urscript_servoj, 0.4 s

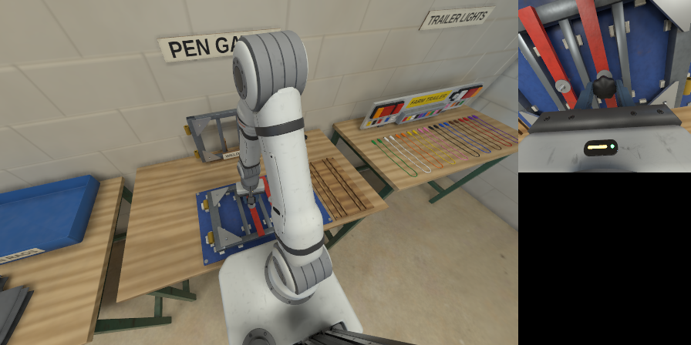R joints -6 25 141 0 13 -165, 386 36 91, 0 0 -100, 14 99 0, 40. Torso joints 599. Base. Camera -4 126 776, 60 -20 -78, -31 -95 0
servoj([-0.1104, 0.4435, 2.4658, -0.0040, 0.2333, -2.8859])
rq_move(161)
set_torso([0.599])
set_base([0.000, 0.000, 0.0000])

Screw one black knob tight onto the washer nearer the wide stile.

servoj([-0.1089, 0.4840, 2.4667, -0.0038, 0.1904, -2.8878])
rq_move(252)
